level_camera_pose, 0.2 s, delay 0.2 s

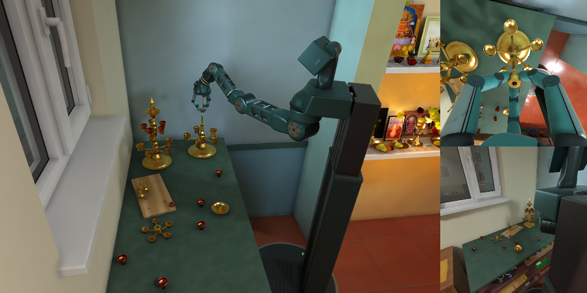R -77 732 1624, 0 100 0, 98 0 -21, 20, tips 0 -18 152, 17 10 152, -16 9 152. Base. Camera 1019, 2 51 86, 100 -3 0
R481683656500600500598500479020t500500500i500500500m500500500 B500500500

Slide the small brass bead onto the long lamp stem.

R480686656500600497598499479005t500511495i484491492m516491491
